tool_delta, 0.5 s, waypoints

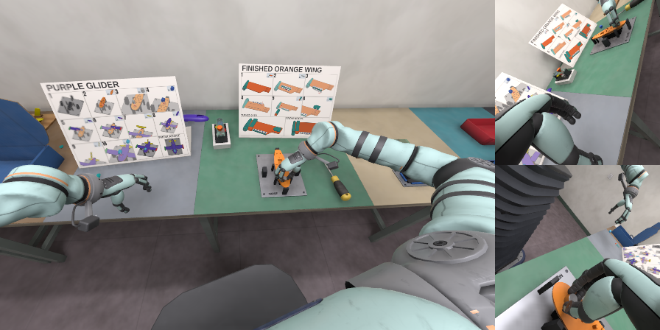R 152 522 352, -1 100 -1, -97 -2 -24, 9, tips 13 28 105, 18 50 105, 4 50 105. L -285 448 226, -1 100 0, -44 -1 -90, 58, tips 12 -4 104, 18 -75 106, 3 -75 106. Base. Head -19 46. Camera 1379, 3 79 62, 100 -4 0

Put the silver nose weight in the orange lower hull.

R500500500500500500513t500492500i499508500m500508500 L500500500500500500499t500500500i500500500m499500500 B500500500
